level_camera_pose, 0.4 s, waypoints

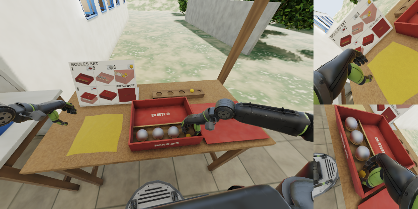R 173 507 274, 1 97 -24, -78 16 61, 32, tips 15 24 125, 21 70 126, 4 72 125, -13 65 121, -27 67 109. L -422 407 304, 3 99 11, -12 11 -99, 46, tips 15 -17 124, 21 -77 126, 4 -77 125, -12 -78 122, -28 -80 109. Base. Head -9 46. Camera 561, 0 72 69, 100 0 0
R543627318501597476422516561032t500500500i500500500m500500500r500500500l500500500 L394602326503599511488511401046t500500500i500500500m500500500r500500500l500500500 B500500500 E500500

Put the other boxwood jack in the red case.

R543609330500598478427515567041t500495500i500505500m500503500r500510500l500510500 L394602326503599511488511401045
